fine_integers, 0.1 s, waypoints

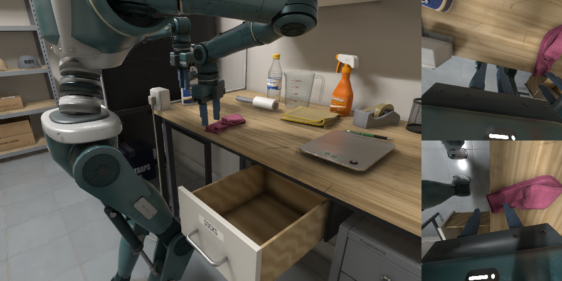R 303 -118 848, 7 3 -100, 97 23 8, 50. L 342 96 926, 1 0 -100, 1 -100 0, 24. Base. Camera -185 -761 1105, 56 74 -38, 79 -61 -3
30301,-11796,84772,19179,24354,1054,5009,34210,9562,92566,31397,222,117,2399,0,0,0

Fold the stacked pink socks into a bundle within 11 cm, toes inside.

30108,-11907,82671,19001,24349,1184,5009,34233,9492,92526,31396,220,119,2399,6,-13,-4
